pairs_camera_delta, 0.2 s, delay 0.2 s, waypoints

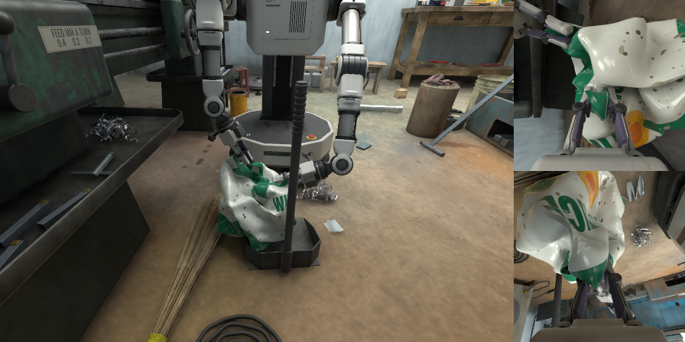R -37 -42 900, 46 78 41, 40 -60 70, 12. L 75 42 874, -93 29 22, 36 62 69, 23. Camera 733, 0 -86 -52

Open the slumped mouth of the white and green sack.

R: position x=-7 y=-1 z=+5 rotation rx=-0.8 ry=+0.7 rz=-0.8 grip=-8 | L: position x=+20 y=-5 z=-12 rotation rx=+8.5 ry=-1.6 rz=-2.1 grip=-8
